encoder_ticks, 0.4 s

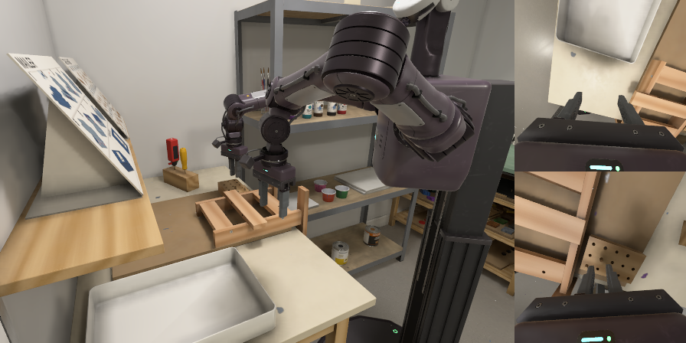R joints 98 18 -117 49 -76 22 60, 637 -214 135, 0 0 -100, 89 -46 0, 21. L joints 131 46 -125 123 -71 20 32, 407 196 218, 0 -1 -100, 77 -64 0, 66. Torso joints 740. Base. Camera 294 861 574, 21 -91 -36, -97 -22 -1
3164,2252,717,2607,1184,2293,2728,21,3536,2576,622,3450,1235,2279,2414,66,740,0,0,2048

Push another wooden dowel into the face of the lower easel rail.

3160,2247,716,2586,1180,2298,2734,21,3537,2576,622,3450,1235,2279,2414,66,740,0,0,2048
